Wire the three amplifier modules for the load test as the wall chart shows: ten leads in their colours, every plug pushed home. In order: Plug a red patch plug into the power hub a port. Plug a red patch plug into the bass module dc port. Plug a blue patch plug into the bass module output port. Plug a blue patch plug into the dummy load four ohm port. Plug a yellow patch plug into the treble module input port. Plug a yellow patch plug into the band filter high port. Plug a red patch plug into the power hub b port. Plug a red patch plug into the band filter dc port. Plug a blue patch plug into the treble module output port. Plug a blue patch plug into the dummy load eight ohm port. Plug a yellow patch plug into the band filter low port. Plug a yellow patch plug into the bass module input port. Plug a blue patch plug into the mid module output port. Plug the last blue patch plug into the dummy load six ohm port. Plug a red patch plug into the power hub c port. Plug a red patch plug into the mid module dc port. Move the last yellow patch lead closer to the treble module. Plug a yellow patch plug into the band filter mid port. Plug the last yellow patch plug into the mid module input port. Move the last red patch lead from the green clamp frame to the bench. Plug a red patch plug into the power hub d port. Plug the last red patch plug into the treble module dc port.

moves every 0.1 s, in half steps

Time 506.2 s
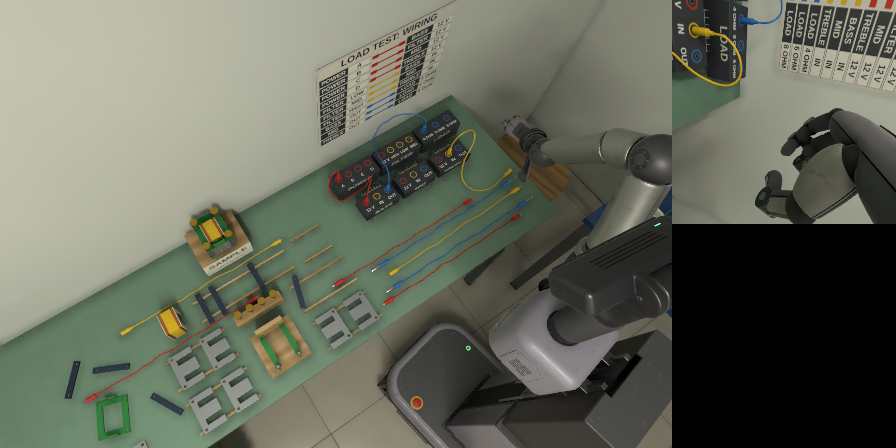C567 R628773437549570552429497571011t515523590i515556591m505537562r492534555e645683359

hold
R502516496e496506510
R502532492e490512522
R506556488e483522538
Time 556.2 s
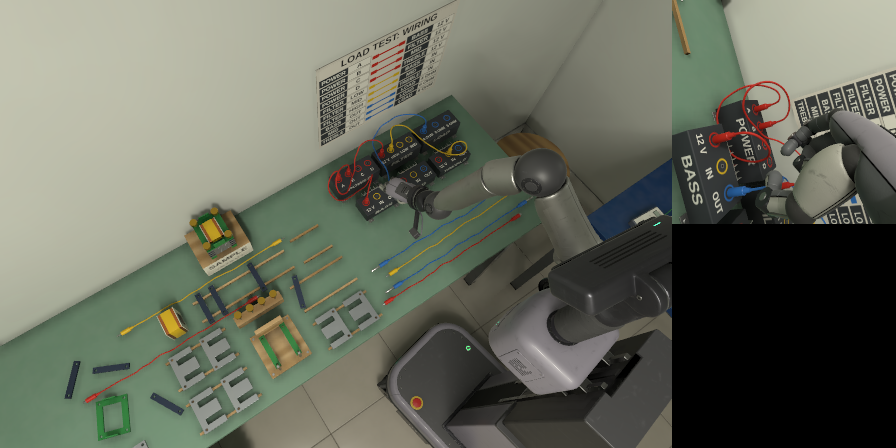C567 R540795398497593537416477550011t514523590i515556592m505536562r492534555e597695359

R507538416456518525500
R509542420458520525500
R509546422458520525500
R509552424456520525500
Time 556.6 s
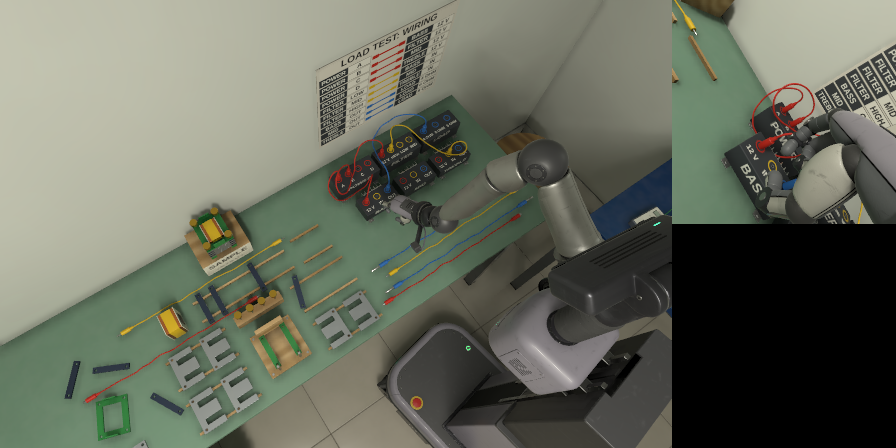C567 R541803384485598513426480565011t514523590i515556592m505536562r492534555e601699367

R509556428456518527500
R509560432456518527500
R509564436458518527500
R507566440458518527500
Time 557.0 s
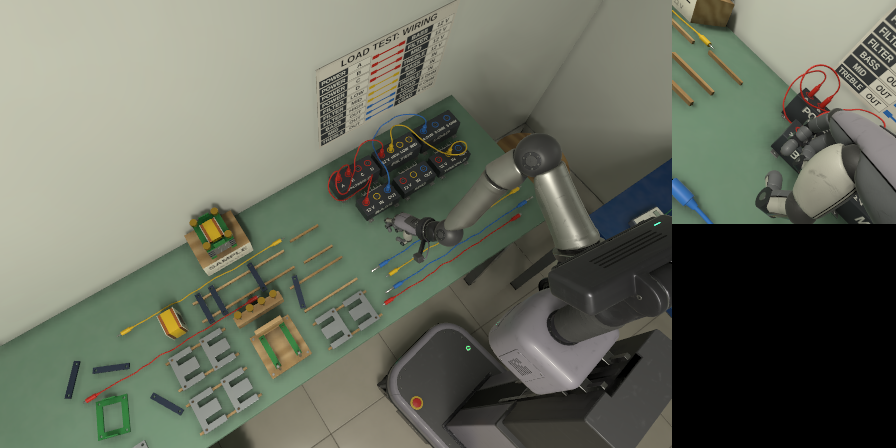C567 R542811374474596494434486574011t514523590i515556592m505536562r492534555e605709377

R507568444460518525500
R507562452464516522500e531602552
R505554462470514518500e527586540
R504536476480508512500
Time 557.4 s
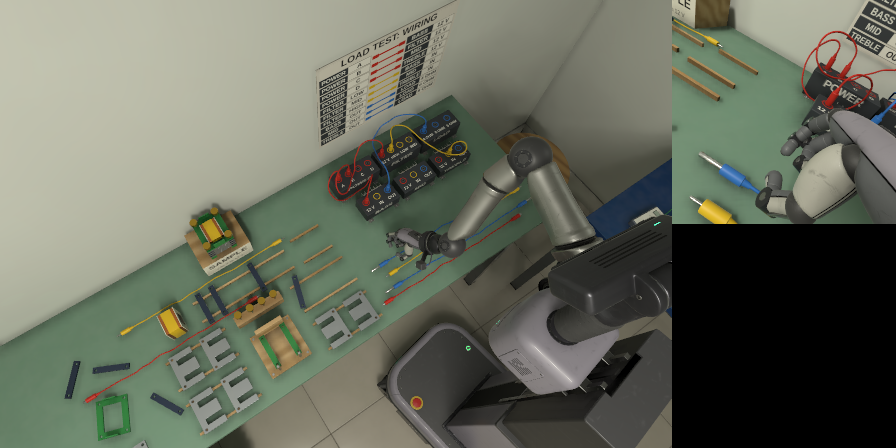C567 R543822365460589477443496582011t514523590i515556592m505536562r492534555e608725386

hold
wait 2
R500500498
hold
R498502498498500498500
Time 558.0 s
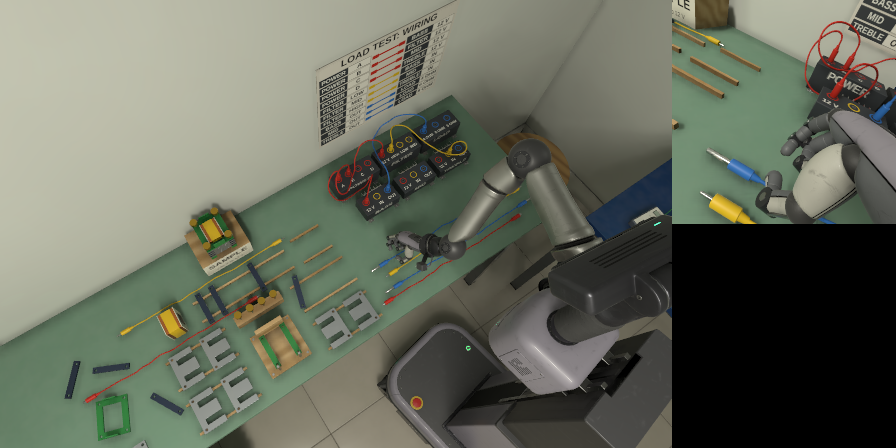C567 R543823364458587475444497583011t514523590i515556592m505536562r492534555e609729387

R490510492492500494500
R480520486484500488500
R474528482478500486500
R472534480476500484500
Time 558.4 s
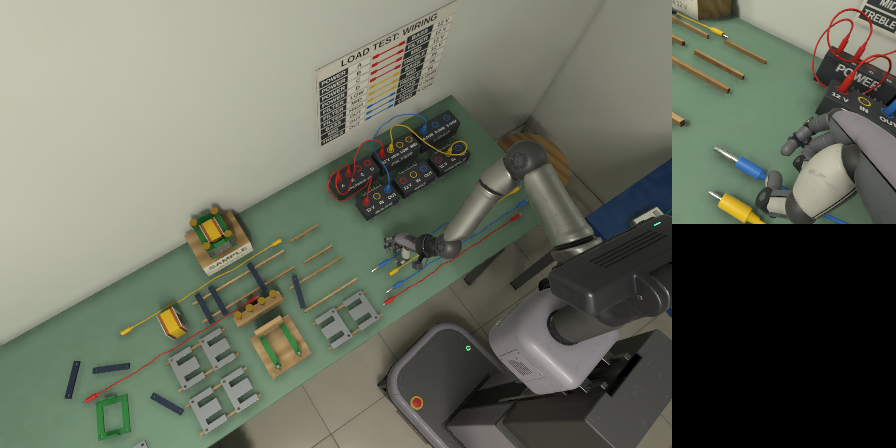C567 R541826363462587469444505583011t514523590i515556592m505536562r492534555e607729386

R476534484478500486500
R484532488484500490500
R490528492
R496524496
